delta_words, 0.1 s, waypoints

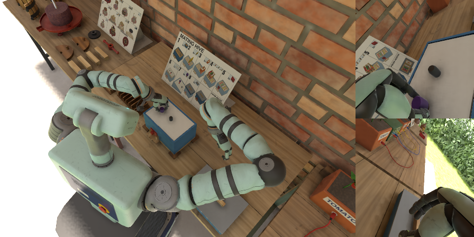R 182 870 393, 3 100 2, 42 0 -91, 30, tips 13 18 104, 18 61 105, 3 61 105. L -74 917 630, 1 100 -1, -97 0 -23, 10, tips 13 -23 104, 13 -53 106, 6 -38 53. Base. Camera 1071, 0 85 53, 100 0 0

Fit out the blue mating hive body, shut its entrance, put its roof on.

R right 0 tipaway 0 open 1t499499500i500500500m500500500 L down 6 tipaway 1 close 10t501489497i502511497m500500501 B500500500
